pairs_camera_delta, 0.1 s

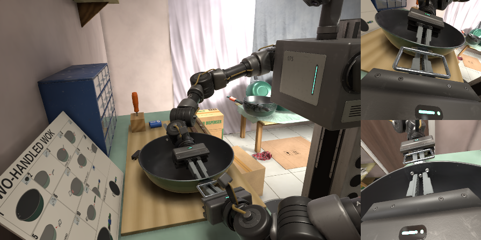R 66 173 648, 35 60 -72, -93 15 -33, 12. L 80 194 619, -33 -9 94, 94 -17 31, 7. Base. Camera 475, -5 -93 -36

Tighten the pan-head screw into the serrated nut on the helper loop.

R: position x=+0 y=-1 z=+0 rotation rx=-10.3 ry=-17.2 rz=+20.4 | L: position x=+0 y=+0 z=+1 rotation rx=-0.2 ry=+0.0 rz=+0.0 grip=-7 | base forward=+0 left=+0 turn_left=+0.0
